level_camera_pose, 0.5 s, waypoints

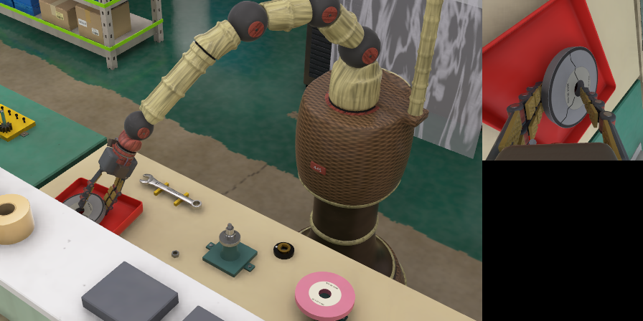R -423 1384 1551, -51 82 -25, -74 -57 -36, 60. Camera 1431, 0 62 79, 100 0 0
R394846638449582475426443464060

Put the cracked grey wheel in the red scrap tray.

R400846640457588479421452462060
